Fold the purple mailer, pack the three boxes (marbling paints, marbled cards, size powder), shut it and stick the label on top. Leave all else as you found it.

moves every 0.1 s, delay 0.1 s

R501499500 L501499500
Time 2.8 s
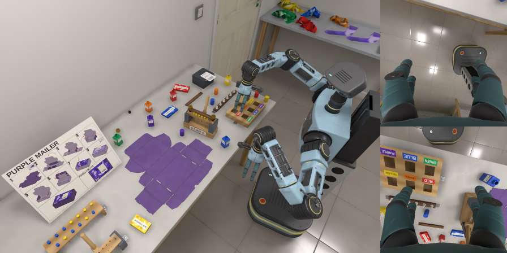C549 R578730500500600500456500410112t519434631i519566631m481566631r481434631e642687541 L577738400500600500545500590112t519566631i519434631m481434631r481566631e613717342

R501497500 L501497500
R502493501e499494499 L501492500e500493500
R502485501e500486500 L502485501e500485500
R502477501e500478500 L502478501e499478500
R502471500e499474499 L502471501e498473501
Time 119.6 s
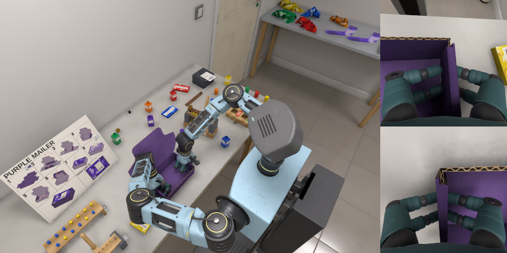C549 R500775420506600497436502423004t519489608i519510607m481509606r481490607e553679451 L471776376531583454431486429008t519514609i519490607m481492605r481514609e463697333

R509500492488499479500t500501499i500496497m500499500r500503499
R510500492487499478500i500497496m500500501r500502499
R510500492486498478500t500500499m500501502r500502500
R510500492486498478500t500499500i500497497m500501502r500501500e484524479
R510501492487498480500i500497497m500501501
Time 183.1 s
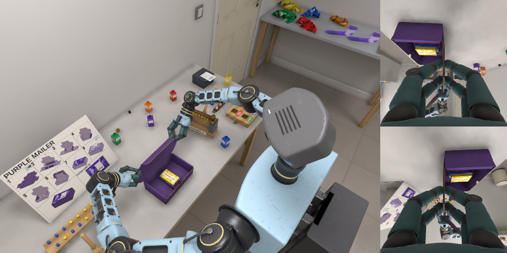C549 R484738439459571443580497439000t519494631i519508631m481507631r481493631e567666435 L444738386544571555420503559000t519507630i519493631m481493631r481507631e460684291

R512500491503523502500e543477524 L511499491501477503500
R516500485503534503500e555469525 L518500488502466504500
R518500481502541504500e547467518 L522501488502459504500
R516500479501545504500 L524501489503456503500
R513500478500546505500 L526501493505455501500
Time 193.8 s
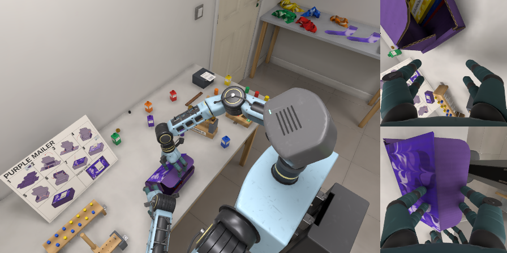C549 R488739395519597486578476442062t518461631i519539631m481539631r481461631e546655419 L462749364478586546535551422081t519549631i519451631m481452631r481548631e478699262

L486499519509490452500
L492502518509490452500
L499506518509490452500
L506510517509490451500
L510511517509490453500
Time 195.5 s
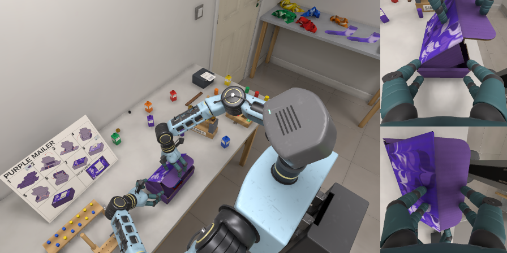C549 R488739395519597486578476442062t519461631i519539631m481539631r481461631e546655419 L462752375548560564580499440096t519557631i519445631m481445631r481555631e478705277

Lt500530484i500466482m500466482r500534482
Rt499500500 Lt500519486
Lt500509492
hold
hold
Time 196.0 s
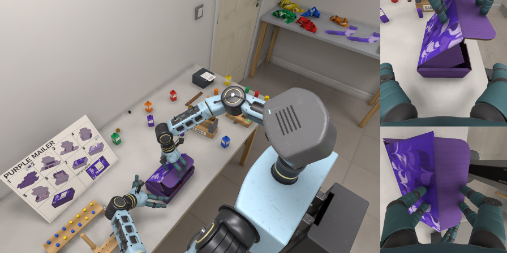C549 R488739395519597486578476442062t518461631i519539631m481539631r481461631e546655419 L462752375548560564580500440112t519590616i519407614m481408614r481592615e478705277

L507515507t500501499i500502501m500501500r500499500
L513531514t500494504i500506504m500506504r500494504
Rt501500501 L516538518i500506504m500506504r500494504
L514535517500499501500t500499501i500501501m500501501r500499501
L512527513t500497502i500505504m500505504r500494504
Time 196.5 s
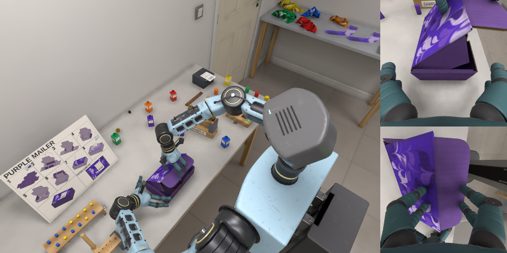C549 R488739395519597486578476442062t518461631i519539631m481539631r481461631e546655419 L465762379548560564580499440112t519586619i519413618m481413618r481587618e481708284

L509521509t500501499i500501500m500501500r500499500
L506512505t500497502i500505503m500504503r500496503
Lt500495503i500507504m500507504r500493504
Rt500501499 Lt499492505i500511507m500510506r500490506
Lt499495503i500506504m500504502r500497502
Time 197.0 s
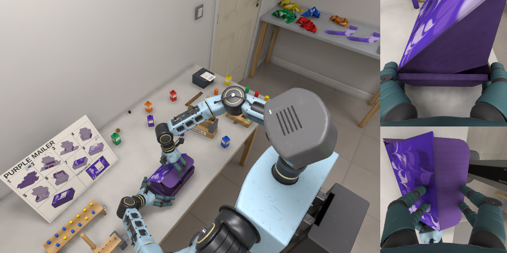C549 R488739395519597486578476442062t519460632i519539631m481539631r481461631e546655419 L467768382548560564581499441112t520586619i519415619m481419622r481581622e483709288

hold
Lt499498502r500501500
hold
Rt499500500
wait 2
R502502501504500506500t500504500i500495500m500495500r500505500
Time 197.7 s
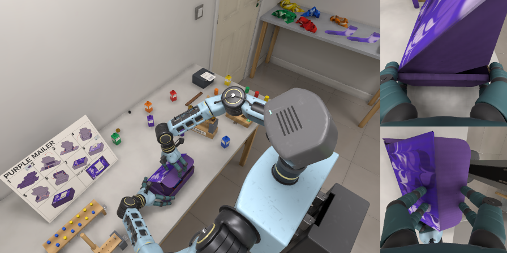C549 R488739395519597486578476442062t518461631i519539631m481539631r481461631e546655419 L467768382547560565581500441112t519586619i519416620m481421623r481579624e483709287

R504505501509499511500t500507500i500490499m500491499r500510499
R504506501511499515500m500491499
R504507500512499516500t500507499i500491499m500490499r500509499
R502506500512500517500t500507499i500493499m500491499r500509499
R501506500512500517500t500506499i500493499m500492499r500508499e502480500
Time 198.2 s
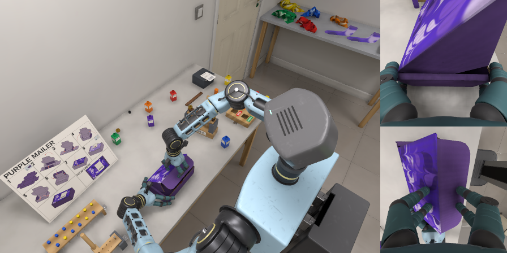C549 R488741395499600501580501441044t518469630i519529630m481531631r481469630e549649422 L467768382547560565581500441112t519585619i519416620m481420623r481579624e483709287

R500505501511500515500t500506500i500493500m500492499r500508499
R499505502510500514500i500493500m500492499r500507499e499492498
R499505502509500514500e502500502
R498506502510500514500e502506503 Li500504503m500502502
R499506502510500514500e501507502
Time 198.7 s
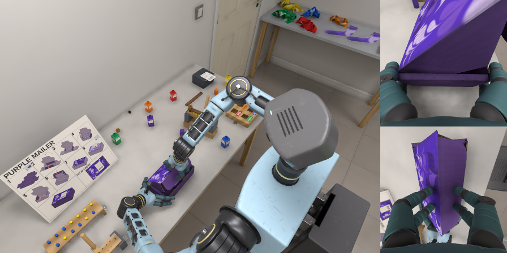C549 R488743396478596517577528443035t518474630i519526630m481526630r481475630e550645422 L468768382547560565581500441112t519585620i519416620m481420623r481579624e483710287

R500507502510500514500r500503500e500512502
R501509500510500514500r500502500
R502509500509500513500t500501500
R501507500507500509500r500502500
hold
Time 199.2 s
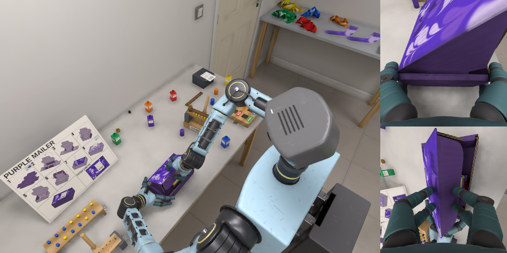C549 R488745396462588528571548448032t518475630i519523630m481524630r481476630e550648423 L468768382547560565581500441112t519585620i519415620m481420623r481579624e483709288

Lt500498501
hold
hold
hold
R501505501502500503500
R501508501504500506500e499515500
